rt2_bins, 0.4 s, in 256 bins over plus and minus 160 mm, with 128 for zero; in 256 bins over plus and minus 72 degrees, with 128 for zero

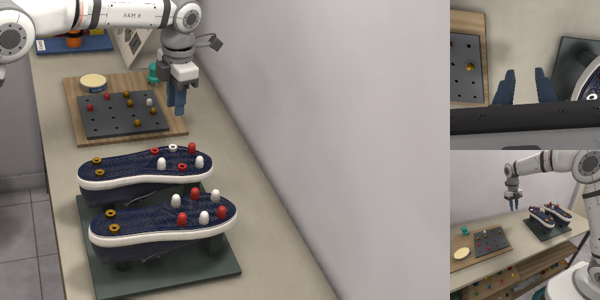R 588 202 941, 0 -1 -100, 21 -98 1, 28. Base. Camera 281 -868 1663, 30 74 -60, 95 -31 10

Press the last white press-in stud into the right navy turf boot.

0 126 200 100 129 127 128 190 128 128 128
